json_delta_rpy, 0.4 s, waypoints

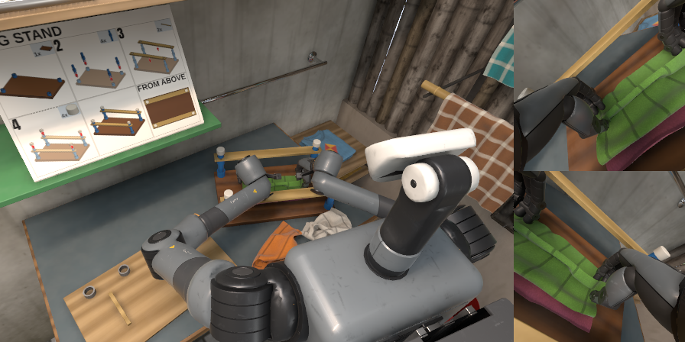R 578 -199 838, 1 0 -100, 99 -14 1, 19, tips 17 29 123, 25 65 125, 6 64 124, -14 66 121. L 623 -8 838, 2 -1 -100, -97 26 -3, 19, tips 17 -29 123, 25 -65 125, 6 -65 125, -14 -66 121. Base. Camera -119 312 1730, 64 -30 -71, -36 -93 7

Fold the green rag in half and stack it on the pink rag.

{"right": {"position": {"x": 6.3, "y": -1.3, "z": -2.6}, "rotation": {"roll": 0.2, "pitch": 0.5, "yaw": 0.0}, "grip": 0.61, "thumb": {"thumb_x": 0.2, "thumb_y": -21.8, "thumb_z": -1.1}, "index": {"index_x": 1.0, "index_y": 13.0, "index_z": 0.0}, "middle": {"middle_x": 0.0, "middle_y": 22.5, "middle_z": -1.2}, "ring": {"ring_x": -1.0, "ring_y": 13.0, "ring_z": 0.0}}, "left": {"position": {"x": 4.9, "y": -1.0, "z": -2.6}, "rotation": {"roll": 0.0, "pitch": 0.1, "yaw": 0.0}, "grip": 0.45, "thumb": {"thumb_x": -0.2, "thumb_y": 13.0, "thumb_z": 0.0}, "index": {"index_x": 0.8, "index_y": -9.0, "index_z": 0.2}, "middle": {"middle_x": 0.0, "middle_y": -12.9, "middle_z": -0.2}, "ring": {"ring_x": -0.9, "ring_y": -6.6, "ring_z": 0.0}}}
